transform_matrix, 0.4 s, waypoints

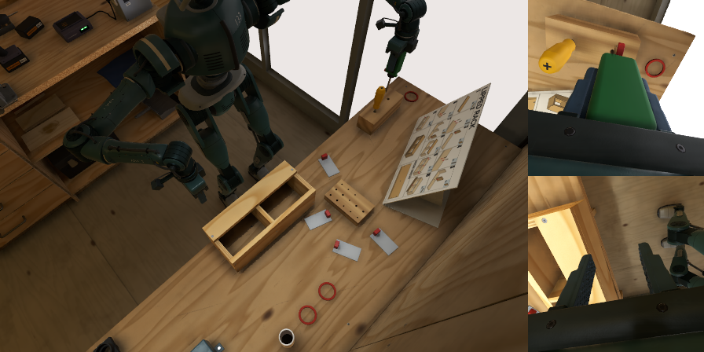R 386 -376 218, 0 -2 -100, -100 3 0, 50. L 496 437 237, 0 0 -100, -4 100 0, 42. Base. Camera 918 -489 1147, -40 28 -87, 68 73 -8
right matrix: -0.029 -1.000 -0.003 0.386 -0.999 0.029 -0.016 -0.376 0.016 0.002 -1.000 0.218; gripper: 0.050
left matrix: -0.999 -0.041 0.004 0.496 -0.041 0.999 -0.003 0.437 -0.004 -0.004 -1.000 0.237; gripper: 0.042
base: 0.000 0.000 0.000

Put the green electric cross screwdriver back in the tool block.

left matrix: -0.999 -0.039 0.005 0.509 -0.039 0.999 -0.002 0.435 -0.005 -0.002 -1.000 0.232; gripper: 0.032
